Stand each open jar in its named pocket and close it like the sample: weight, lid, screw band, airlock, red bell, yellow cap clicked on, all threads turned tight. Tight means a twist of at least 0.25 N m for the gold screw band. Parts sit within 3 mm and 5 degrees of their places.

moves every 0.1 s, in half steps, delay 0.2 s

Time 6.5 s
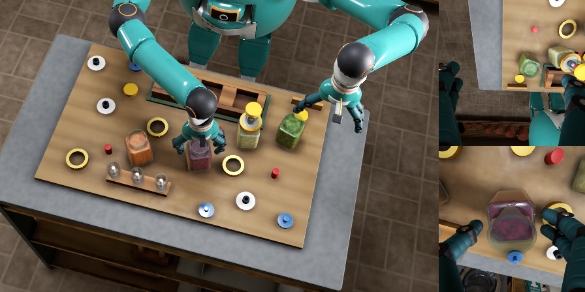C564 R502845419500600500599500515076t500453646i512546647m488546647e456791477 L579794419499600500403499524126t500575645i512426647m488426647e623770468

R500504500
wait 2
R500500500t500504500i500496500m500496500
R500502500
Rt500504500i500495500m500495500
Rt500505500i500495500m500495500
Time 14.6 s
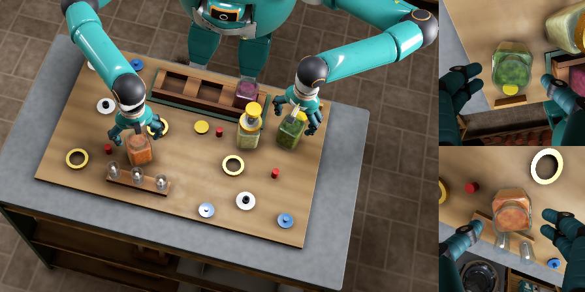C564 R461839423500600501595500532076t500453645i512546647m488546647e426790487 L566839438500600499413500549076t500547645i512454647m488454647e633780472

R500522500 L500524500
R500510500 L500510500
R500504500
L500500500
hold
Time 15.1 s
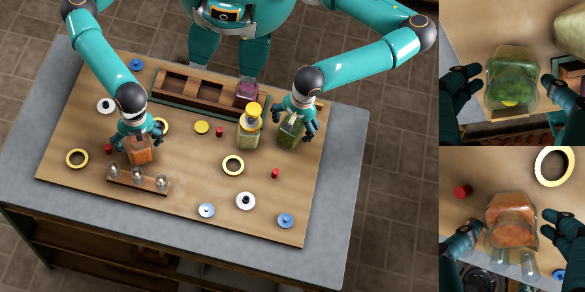C564 R462846423499600500595500532076t500453645i512546647m488546647e425793487 L566846438500600499413500549076t500547645i512454647m488454647e633782471

Lt500495500i500504500m500504500
L500502500t500494500i500505500m500505500
Li500505500m500505500
L500502500t500495500i500505500m500505500
Lt500495500i500505500m500505500
Lt500495500i500505500m500505500
Lt500495500i500505500m500505500
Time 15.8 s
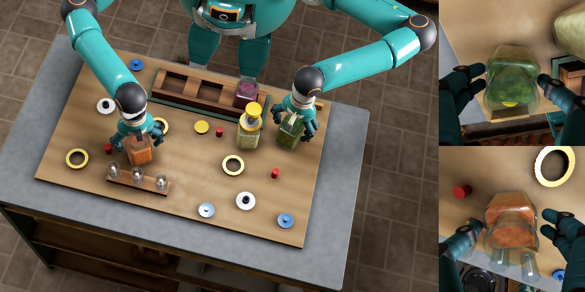C564 R462846423499600500595500532076t500453645i512546647m488546647e425793487 L566846438500600499413500549064t500540645i512460647m488460647e633782471

Lt500501500i500505500m500501500
Lt500490499i500508499m500508499
Lt500478495i500516497m500517497
L500498500t500468491i500523495m500524495
L500486500t500470491
L500470500t500469490i500524494m500525494
L500442498
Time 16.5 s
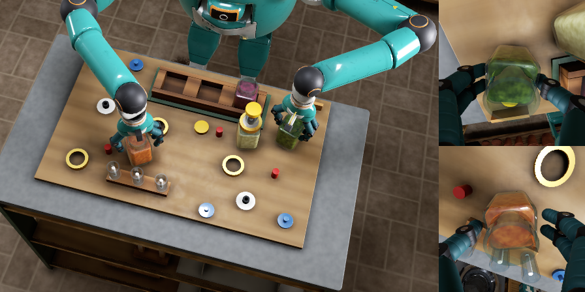C564 R462846423499600500595500532076t500453645i512546647m488546647e425793487 L566846438500600500413500549056t500536645i512464646m488463646e633782471

L498416502
L489402516500498500500
L475400533500496500500e484466501
Re500494500 L457404556500494500500e473458497
L440410575500492498500e461456488
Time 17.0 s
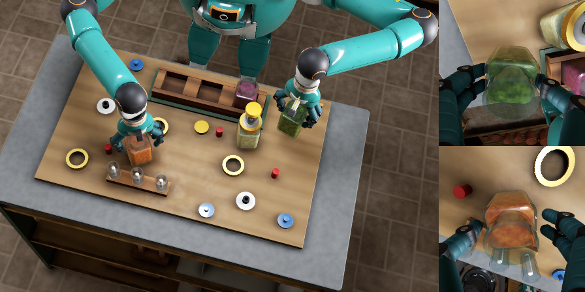C564 R462846423499600500595500532076t500453645i512546647m488546647e425793487 L564825442499600499412500547056t500536645i512464646m488463646e632775473

L425432584500490498500e448458479
L417458582502488500500e437460474
L410480577502488500500e426464470
L406494569502488500500e416466470
L403500560502488500500e406468472
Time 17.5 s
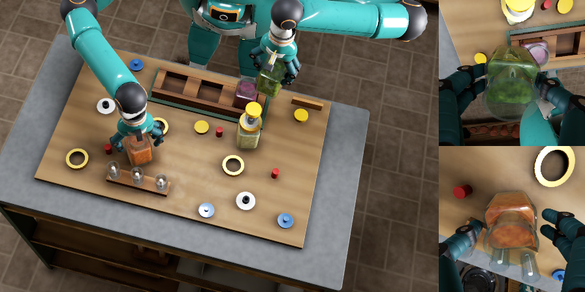C564 R462846423499600500595500532076t500453645i512546647m488546647e425792487 L544809463500600499408500539056t500536645i512464646m488463646e617764467

L397504550500490502500e399470477
L391516541500490502500e391480478
L390532533500488502500e385492481
L386554524500488502500e382504484
L383568516500490502500e378516489
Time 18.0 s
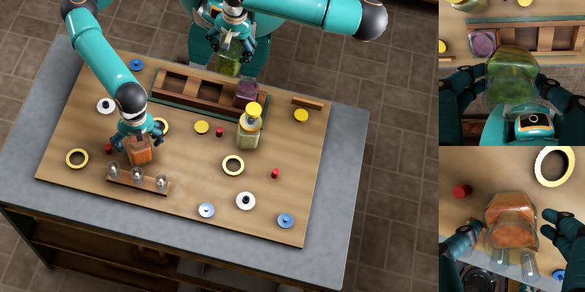C564 R462846423499600500595500532076t500453645i512546647m488546647e426792487 L515813475500600499404500529056t500536645i512464646m488463646e588758461

L388572509500490502500e383526494
L399566501500490502500e400530499
L426546497500494502500
L455528496500496502500
L479512498
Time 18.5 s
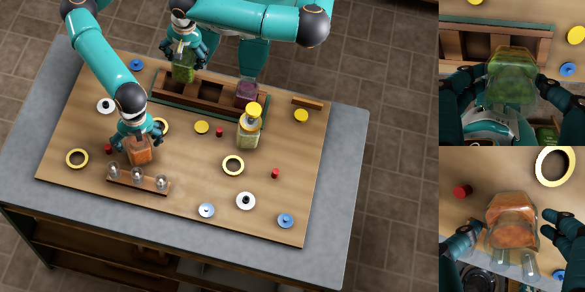C564 R461846423499600500595500532076t500453645i512546647m488546647e425792487 L488831478500600500402500520056t500536645i512464646m488463646e559764459

hold
hold
hold
L499498496
L497502494500502500500
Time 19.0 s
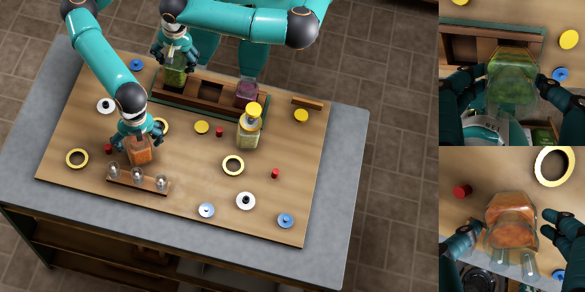C564 R462846423499600500595500532076t500453645i512546647m488546647e425792487 L485832477500600500402500519056t500536645i512464646m488463646e557765459

L497504494
L495504497500502500500
L498508498
L500516498
L500520500
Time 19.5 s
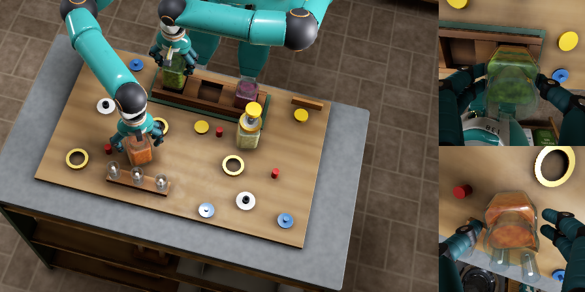C564 R462846423499600500595500532076t500453645i512546647m488546647e425792487 L484834476500600500402500521056t500536645i512464646m488463646e556767459

L500520500
L500524500
L500528502
L500522502
L500514500
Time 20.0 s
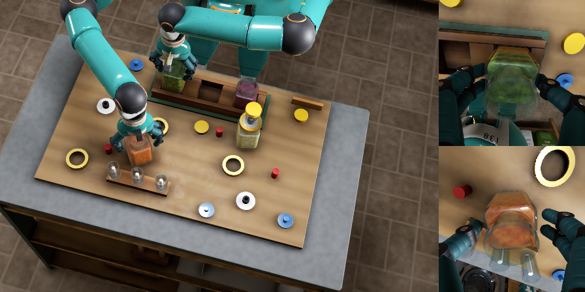C564 R462846423499600500595500532076t500453645i512546647m488546647e425792487 L484841476500600500402500521056t500536645i512464646m488463646e555770458

L500506500
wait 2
Rt500506500i500495500m500495500 L500502500t500484497i500513498m500513498
L500500500t500499500i500501500m500500501
Rm500495500 Lt500502500i500499500m500499500
Rt500505500i500495500m500495500 L500498500t500503500i500497500m500497500
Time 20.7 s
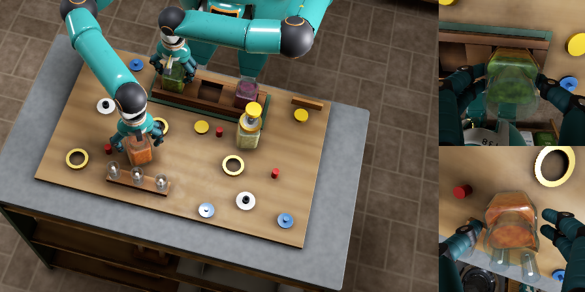C564 R462846423499600500595500532072t500455645i512544647m488544647e425792487 L484843476500600499402500521056t500536645i512463646m488462646e555771457

Rt500505500i500495500m500495500 L500486500t500503500i500497500m500497500
Rt500505500i500495500m500495500 L500466500t500507500i500493500m500494500
R500500500t500499500i500495500m500495500 L500438500i500495500m500496500
R500502500t500499500i500495500m500499500 L502422498
Ri500499500 L504430489
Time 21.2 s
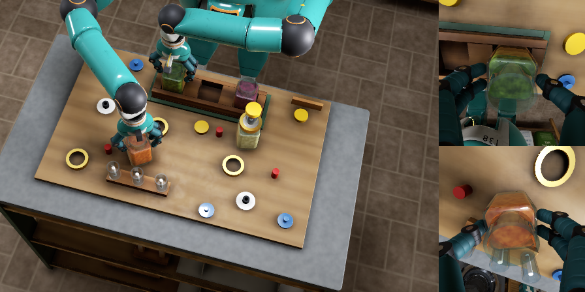C564 R462846423499600500595500532060t500461645i512538647m488538647e425792487 L484838476500600500402500521068t500542645i512458647m488457647e556768458

Rt500513499i500493499m500492499 L506450475
Rt500524495i500485497m500483497 L515474445500498500500e524490498
Rt500532491i500477495m500476495 L526492414
L536500392500496500500
Rt500531491i500475494m500474494 L542502381
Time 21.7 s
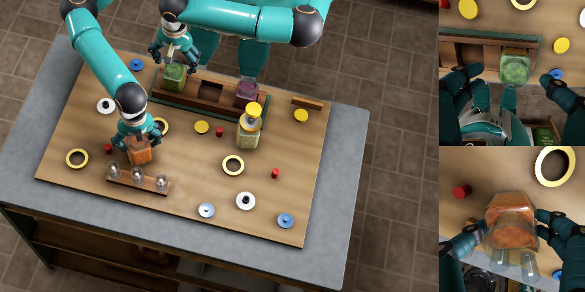C564 R461846423499600500595500532057t500463645i512536647m488537647e425792488 L487824467499600500402499520072t500545645i512456647m488456647e562764458

L550502380498496498500
R502498502m500475494 L555502383498496500500
R503486504 L559500386498496500500
R510468508500504500500 L564504391500496500500
R527442526500510500500 L571514396500494500500
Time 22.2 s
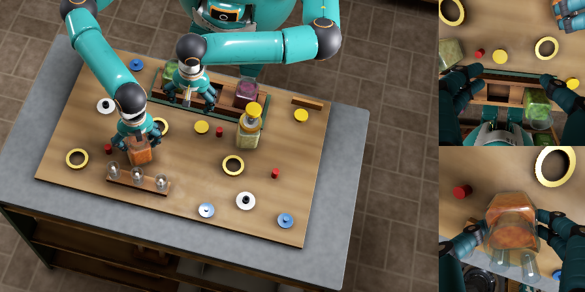C564 R462846423499600501595500532056t500463645i512535647m488537647e425792488 L500825436499600500401499517072t500545645i512456647m488456647e573771454

R547428547500518500500 L576526399498494500500
R569442567500526500500 L580536403e533524492
R583468583500532500500e499472508 L583544406498496500500e530528495
R589488592502534500500e505478503 L588548410e529532491
R589494594502536500500e512482498 L595552414500496498500
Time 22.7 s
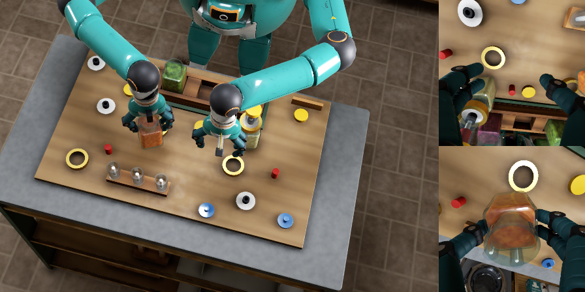C564 R474833435499600500599501517056t500463645i512535647m488537647e425784490 L521831408499600500401499513072t500545645i512456647m488456647e582778451

R593494591502536500500e525482492 L599546416498494500500
R591502592504534499500e532484486 L602556421
R586496585502532500500e538480485 L601544428498496500500
R577498578502530500500e538484485 L595542439498496498500
R556496555500522498500e531484491 L569528455
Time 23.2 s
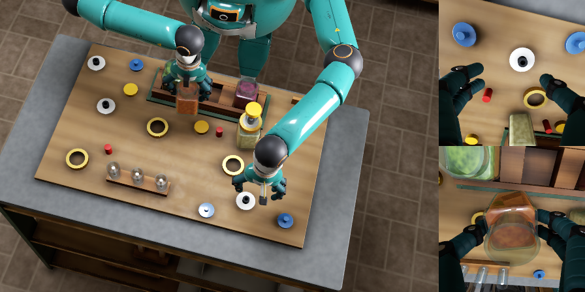C564 R498833459499600500599501485056t500463645i512535647m488537647e431779487 L547844386499600500400499509072t500545645i512456647m488456647e587788449

R534498535502514498500e519490495 L544520474
R515498516 L518510489
R505498505500502500500
R500498500500500500500 L500500500500498500500
hold
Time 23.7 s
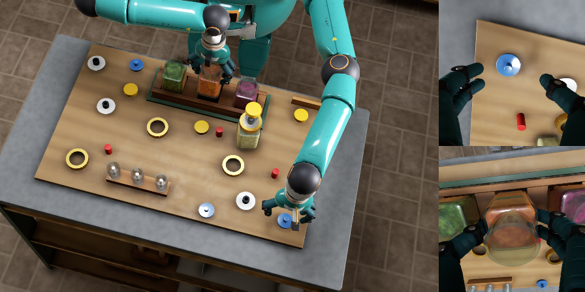C564 R509832470500600501595500470056t500463645i512535647m488537647e437777486 L561850377499600499400499507072t500545645i512456647m488456647e586793448

hold
R500502500 L500508502t500495500i500504500m500504500
R500508500498498498500 L502516502500500498500t500488500i500512500m500512500
R500512500 L504524499t500488500i500512500
R500514498 L502528500t500488500i500512500m500512500
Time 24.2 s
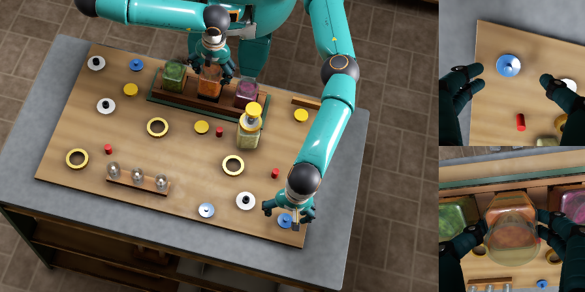C564 R509833470500600500596500470056t500463645i512535647m488537647e436778486 L561851378499600499400499506069t500544645i512457647m488457647e587793448

R500518500 L502524502t500488500i500512500m500512500
R500522500 L500516502t500488500i500512500m500512500
R500524502 L500508500t500488500i500512500m500513500
R500526502 Lt500497499i500503499m500503499
R500522500 Lt500488496i500510497m500510497
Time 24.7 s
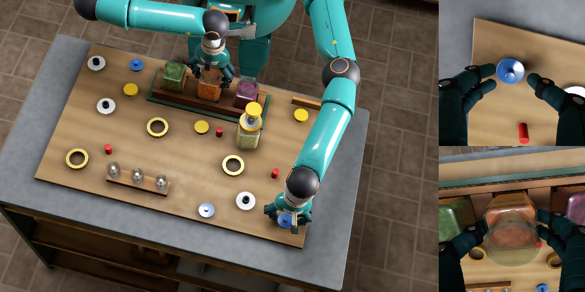C564 R509839470500600500596499471056t500463645i512535647m488537647e436781485 L562857378500600499400500506032t500525645i512476647m488476647e587796448

R500516500 Lt500498500i500502500m500502500
Lt500488497i500509498m500510498
R500500500 Lt500502502i500499501m500500501
Lt500495499i500504499m500504499
Lt500505502i500498501m500497501
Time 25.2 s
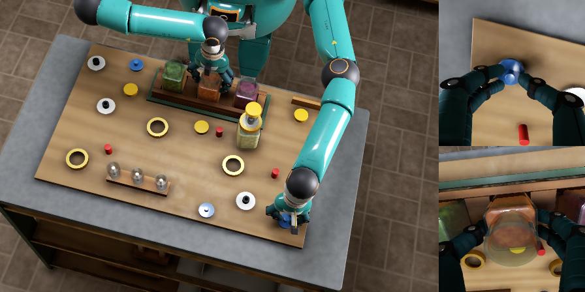C564 R509843470500600500596499471056t500463645i512535647m488537647e436783484 L562857377500600499400500506012t500514643i512485645m488485645e587796448

R500502500t500523494i500481496m500481496 Lt500499501i500501501m500502501
R500500500t500508499i500494499m500493499 L500502500t500499501i500502501m500502501
Rt500499500i500501500m500501500 L500504500t500497501i500503501m500504501
Rt500498500i500502500m500502500 L500504500t500496500i500504500m500505500
R500496500t500497500i500503500m500503500 Lt500496500i500504500m500505500
R500484500t500496500i500504500m500504500 Lt500495500i500505500m500505500
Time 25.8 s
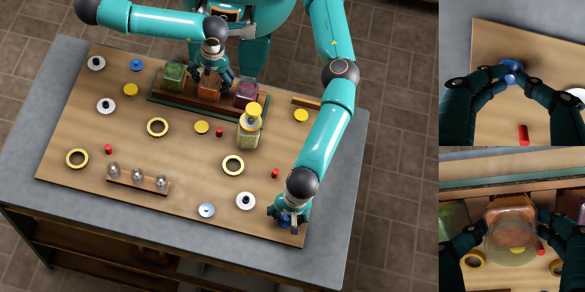C564 R509843470500600500596499471060t500461645i512537647m488538647e436783484 L562858377500600499400500506008t500513645i512487646m488488647e587796448

R500466500t500494500i500506500m500506500 Lt500501500m500503500
R500440498m500504500e501464508 Lt500499499i500501499m500502499
R498422500t500497500e504454513 L500498500t500497498i500501498m500503498
R492428503e496462515 L500490500i500500499m500502499
R479448510502502500500e481476518 L501478506t500495499i500502500
